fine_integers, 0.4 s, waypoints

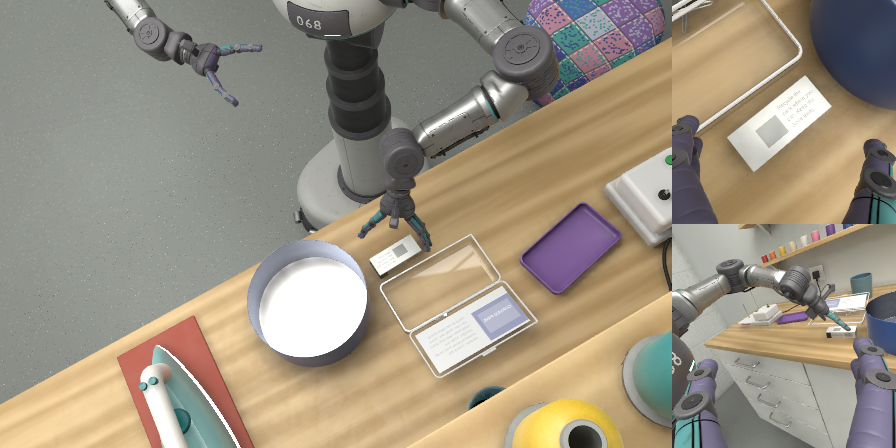R 250 -90 1063, 17 98 -7, 95 -18 -25, 83, tips 0 -50 96, 8 49 97, -8 49 97. L 422 208 912, 50 4 -87, 6 -100 -1, 83, tips 0 57 92, 8 -56 92, -8 -57 93. Camera 797 341 1927, -34 -21 -91, -28 95 -12
25029,-8964,106299,-14839,-9615,-11176,8320,0,-4983,9610,760,4899,9687,-760,4899,9687,42226,20830,91215,-30103,-922,-8089,8320,0,5714,9221,760,-5631,9244,-760,-5658,9282

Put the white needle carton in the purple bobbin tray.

25030,-8962,106301,-14838,-9617,-11178,8320,0,-4982,9610,760,4898,9687,-760,4898,9687,43055,21013,91477,-28213,-7128,-7565,8320,0,5684,9243,760,-5603,9259,-760,-5649,9289
